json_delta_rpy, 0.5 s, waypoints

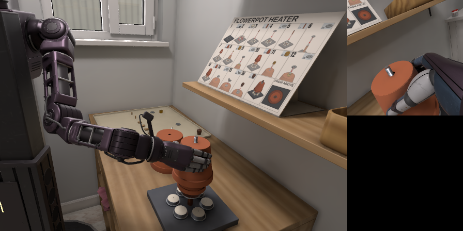R -246 -598 1003, 67 -59 -45, -65 -76 3, 81, tips 11 -9 103, 17 88 104, 3 89 105, -11 88 102, -24 82 88. Base. Camera -762 -467 1319, 92 -13 -37, -12 -99 5

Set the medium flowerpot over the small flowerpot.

{"arm": {"position": {"x": -0.5, "y": 0.1, "z": -38.4}, "rotation": {"roll": 0.5, "pitch": 0.1, "yaw": 0.0}, "grip": 0.84, "thumb": {"thumb_x": 1.1, "thumb_y": 48.9, "thumb_z": -0.9}, "index": {"index_x": -0.3, "index_y": -20.5, "index_z": 3.5}, "middle": {"middle_x": 1.0, "middle_y": -20.4, "middle_z": 0.3}, "ring": {"ring_x": 1.1, "ring_y": -11.6, "ring_z": 1.9}, "little": {"little_x": 0.0, "little_y": -0.1, "little_z": 0.1}}}
